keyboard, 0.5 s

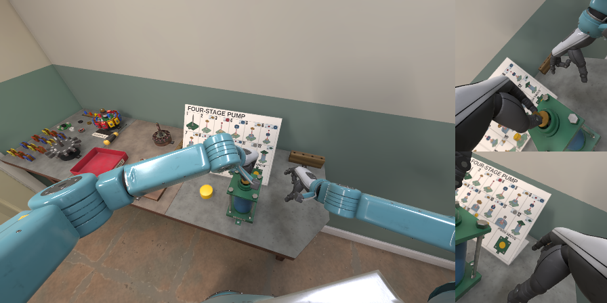R 219 540 354, -31 93 21, 15 -17 97, 62, tips 15 -5 124, 15 99 125, 6 43 74. L 63 454 337, 3 100 3, -54 4 -84, 0, tips 15 -35 124, 16 -56 126, 7 -44 63. Base. Camera 682, 0 72 70, 100 0 0

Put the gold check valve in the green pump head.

L> f17 x1
